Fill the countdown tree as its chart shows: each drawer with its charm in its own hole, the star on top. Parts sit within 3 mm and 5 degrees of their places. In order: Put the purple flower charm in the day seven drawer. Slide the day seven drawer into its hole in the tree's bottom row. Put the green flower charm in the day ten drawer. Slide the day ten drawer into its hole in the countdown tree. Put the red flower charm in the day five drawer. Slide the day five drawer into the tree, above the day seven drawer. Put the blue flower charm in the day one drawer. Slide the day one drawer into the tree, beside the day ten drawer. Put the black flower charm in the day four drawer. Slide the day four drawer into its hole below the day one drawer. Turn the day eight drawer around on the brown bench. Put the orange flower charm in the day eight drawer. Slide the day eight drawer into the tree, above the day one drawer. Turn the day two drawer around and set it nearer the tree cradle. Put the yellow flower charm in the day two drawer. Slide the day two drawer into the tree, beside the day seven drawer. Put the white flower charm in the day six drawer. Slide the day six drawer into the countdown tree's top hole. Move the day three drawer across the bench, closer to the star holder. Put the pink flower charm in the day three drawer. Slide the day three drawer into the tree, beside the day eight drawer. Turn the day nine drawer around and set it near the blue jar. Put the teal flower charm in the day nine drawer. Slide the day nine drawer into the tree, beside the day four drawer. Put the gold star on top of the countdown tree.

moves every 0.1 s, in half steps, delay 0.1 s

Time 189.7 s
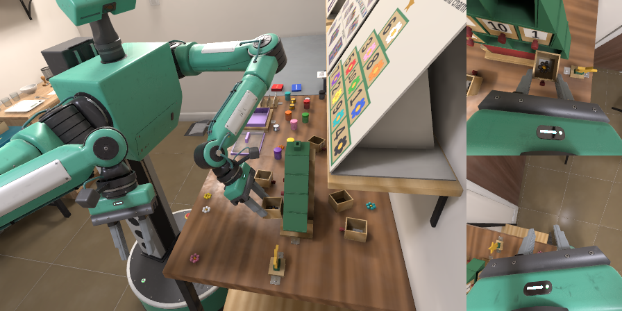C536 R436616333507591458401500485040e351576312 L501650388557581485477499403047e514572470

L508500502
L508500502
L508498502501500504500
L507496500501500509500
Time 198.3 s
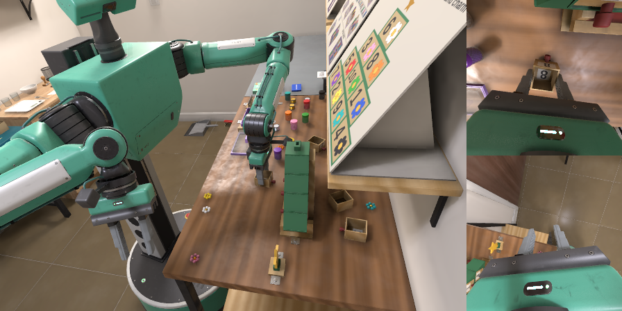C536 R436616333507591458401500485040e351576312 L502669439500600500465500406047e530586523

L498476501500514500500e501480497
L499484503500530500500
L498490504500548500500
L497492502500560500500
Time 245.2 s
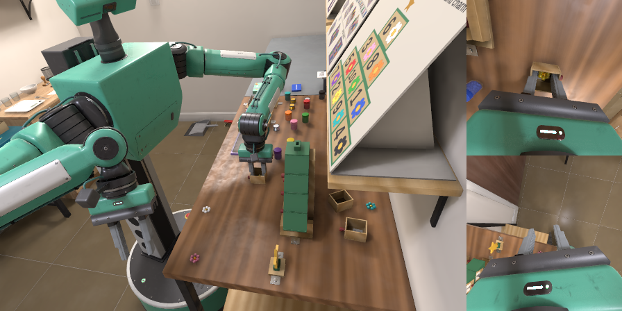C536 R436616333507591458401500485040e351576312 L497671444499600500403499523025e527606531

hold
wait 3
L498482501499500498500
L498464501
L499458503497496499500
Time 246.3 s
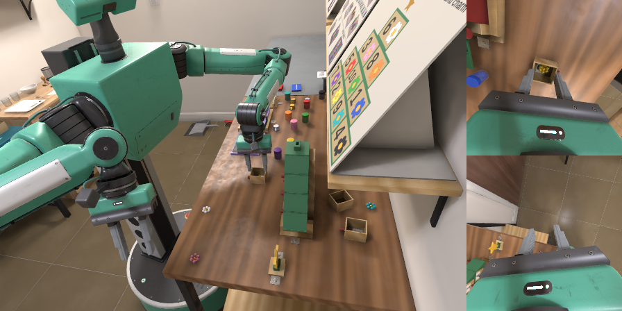C536 R436616333507591458401500485040e351576312 L497662443500600496401501512054e527602533

L490494499477436498500
L489494502479436494500
L491494501478436493500
L491494501479436490500
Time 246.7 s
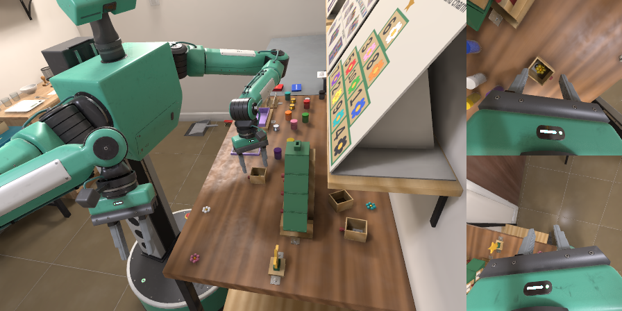C536 R436616333507591458401500484040e351576312 L495660443508598482406501465066e526606539

L493494504482434488500
L493492504484434487500
L494494506484436484500e495530460
L496494508488438482500e495530448
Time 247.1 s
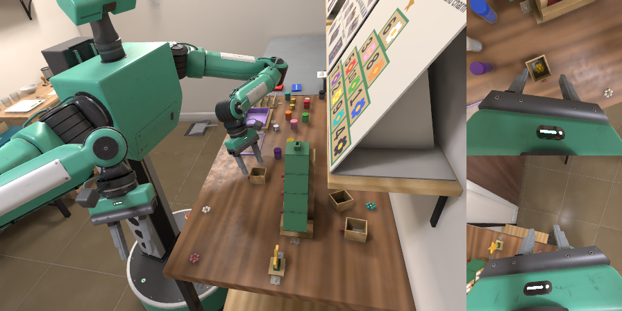C536 R436616333507591458401500485040e351576312 L494659443527594477434501425066e524614537

L496494508491442482500e499516441
L496496508494456487500e505492446
L499500506496470491500e510478460
L501500504
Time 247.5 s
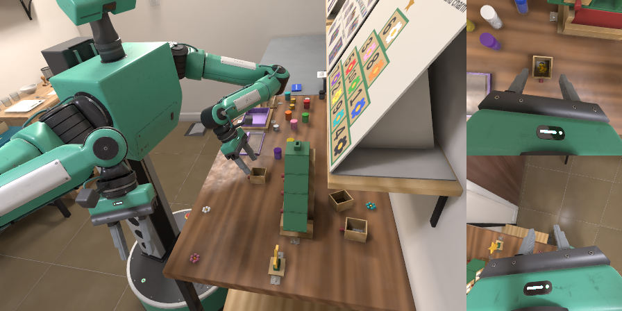C536 R436616333507591458401500485040e351576312 L493658445546588486470500405066e524616525

L499498503499496498500
hold
hold
hold
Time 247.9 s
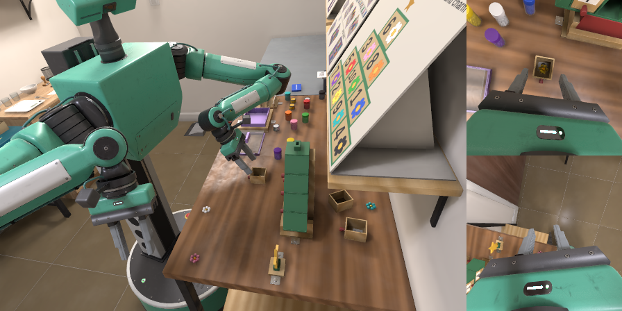C536 R436616333507591458401500485040e351576312 L493658445549586488477500403066e525615523

L499510503
L501522504501500502500
L502536506
L501542504e494514509
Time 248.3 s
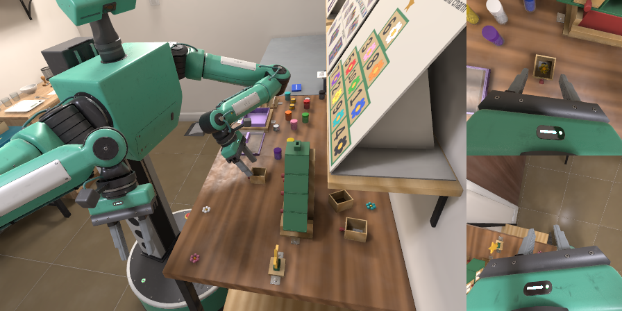C536 R436616333507591458401500484040e351576312 L494662445549587489477501403066e524616524

L499536506
L499522503
hold
L498502501500500500460
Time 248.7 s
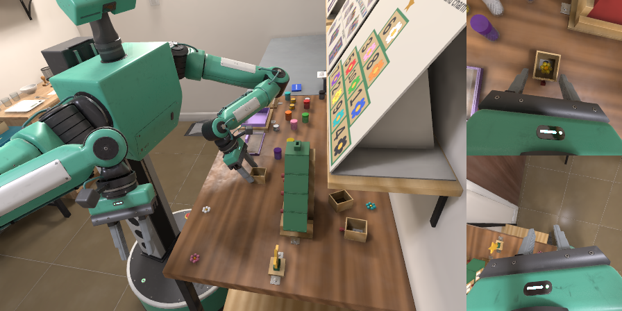C536 R436616333507591458401500485040e351576312 L494668446549587489477501403066e523619525

L498500501500500500460
L499498503500500500460
L499498503500500500490
L499496503500500500490
L498484501500500500490
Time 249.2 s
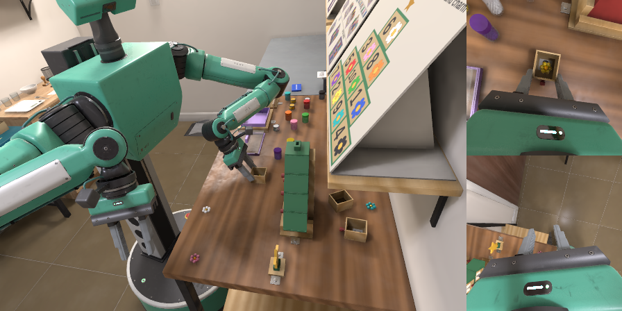C536 R436616333507591458401500485040e351576312 L494669445549587489477501403047e523619525

L501470497
L508464473498500497500
L520464443498500494500e508478447
L528460416498500494500e507470428
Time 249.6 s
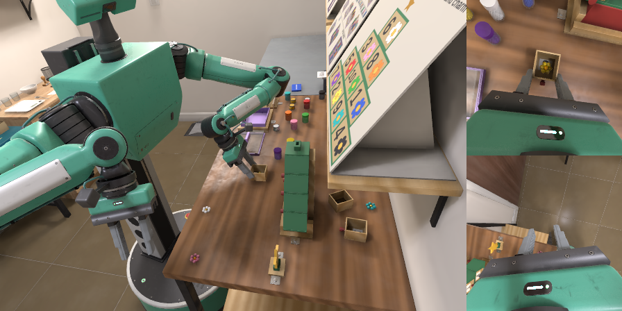C536 R436616333507591458401500484040e351576312 L494664443549586489477500403047e524617522

L531458405498500494500
L532454407497500492500
L531454417496502491500
L526464442497502492500
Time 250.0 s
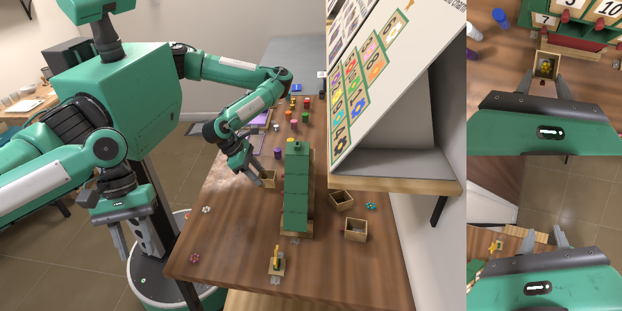C536 R436616332507591459401500485040e351576312 L501655423553584489477501403047e524611506

L519476468497500492500
L511488488
hold
hold
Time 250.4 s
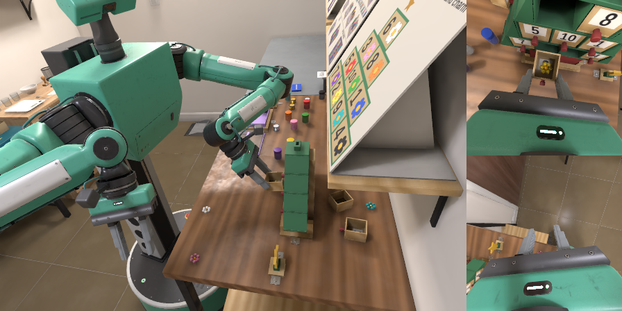C536 R436616333507591458401500484040e351576312 L506650414557581487477501403047e524608499

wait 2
L501500502
L504500502
L504500502
L506498501e503492501
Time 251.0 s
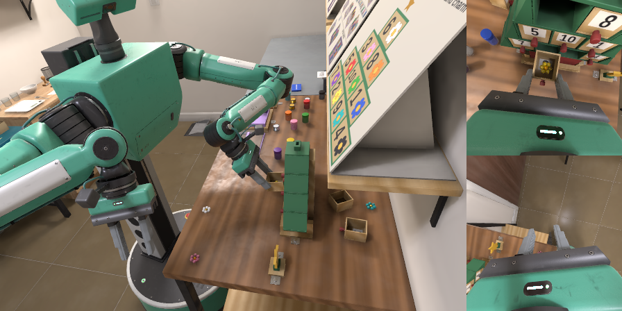C536 R436616333507591458401500485040e351576312 L506650414557581487477501403047e524608500

L506498501499498498500
L507500500
L507502500
L508502502
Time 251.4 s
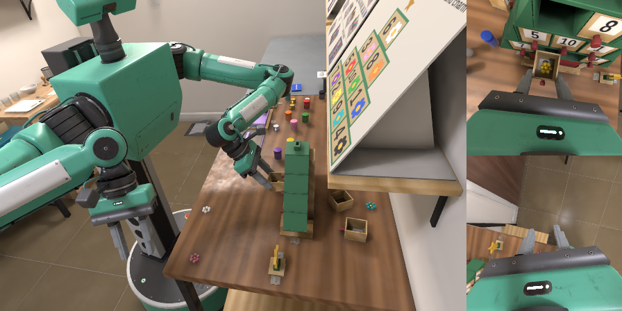C536 R436616333507591458401500485040e351576312 L508650414558581487478501402047e524607500

L508500502499500503500
L507496500502500506500
L507496500501500509500
L506496501501500509500
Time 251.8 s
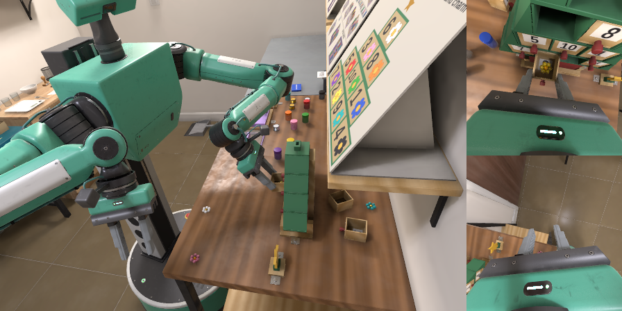C536 R436616333507591458401500485040e351576312 L510650413557581487478500403047e525607501

L506494501503500508500
L507494500504500509500
L507496500
L507498500499500503500
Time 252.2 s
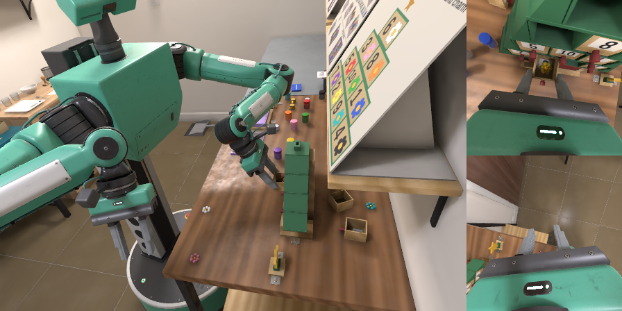C536 R436616333507591458401500485040e351576312 L511649413550586489478501403047e525607502

L508498502
L510498501
L510498501
L509498499
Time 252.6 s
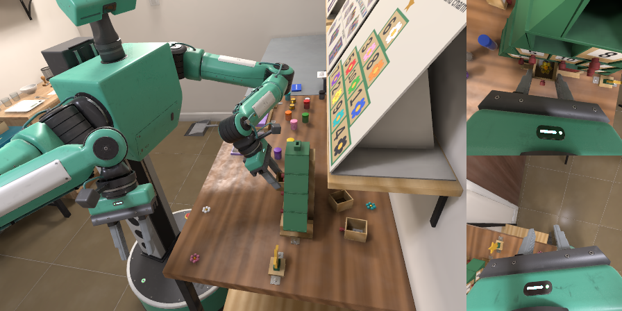C536 R436616333507591458401500484040e351576312 L513649412549586489478501403047e525607503

L509498499
L509498499
L510498501
L508498502
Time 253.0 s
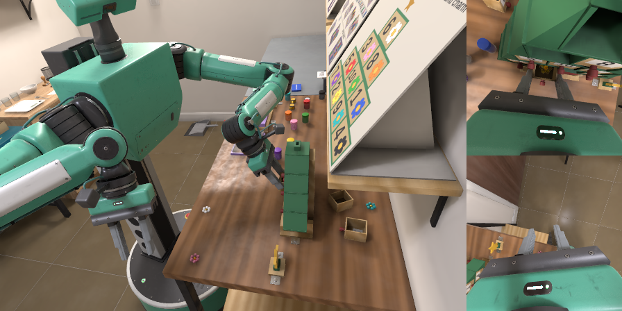C536 R436616333507591458401500484040e351576312 L516649412549587489478501403047e525606503

L506498501500500500510
hold
hold
L499498503
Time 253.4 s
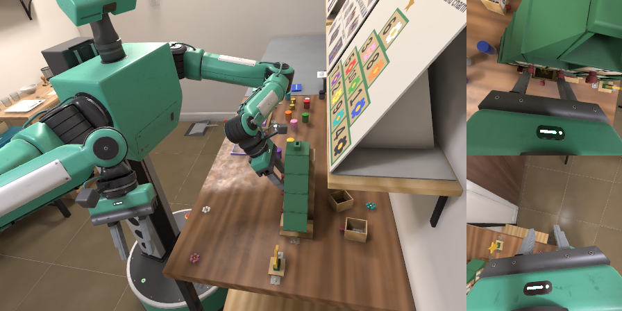C536 R436616333507591458401500485040e351576312 L517649412549587489478501403056e525606503

L498498504
L493500504
L491502504
L489502505
L489500505e501494497
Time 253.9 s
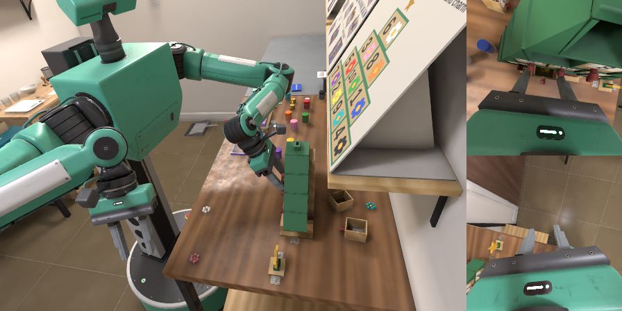C536 R436616333507591458401500485040e351576312 L516650412549587489478501403057e525607503

L489500505e501494497
L489500505
L489502505
L491500504
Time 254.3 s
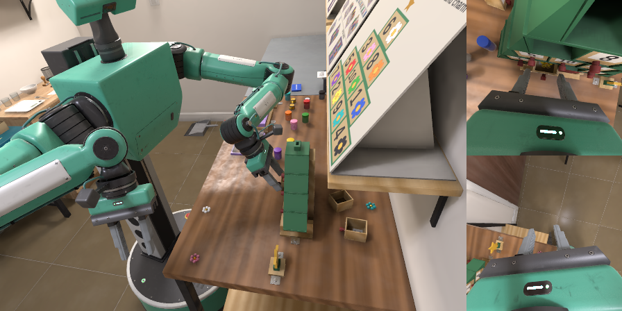C536 R436616333507591458401500485040e351576312 L514650412549586489478501403057e525606503

L491500504
L492500506
hold
hold
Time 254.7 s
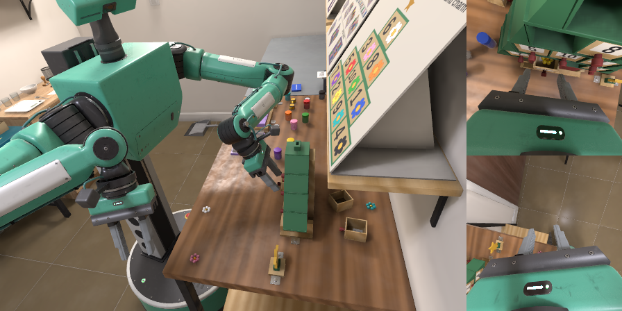C536 R436616333507591458401500485040e351576312 L512651413549587489478501403057e525607502

L498498501500500500469
hold
hold
hold
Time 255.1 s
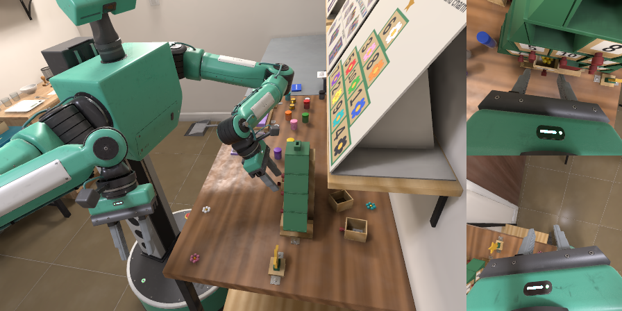C536 R436616333507591458401500484040e351576312 L512651413549587490478501403057e525607502

L499498503
hold
hold
L504498502
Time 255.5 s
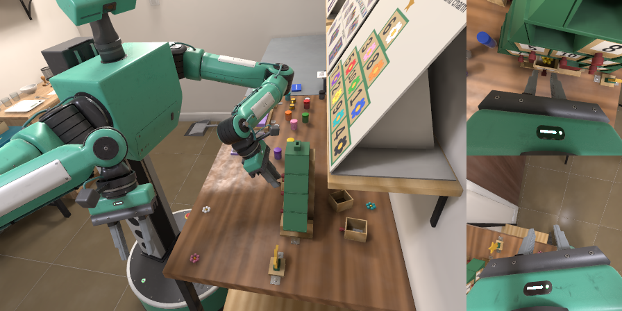C536 R436616333507591458401500485040e351576312 L512651413549587490478501403026e525607502

L507498500
L509498499
L510498501
L510498501
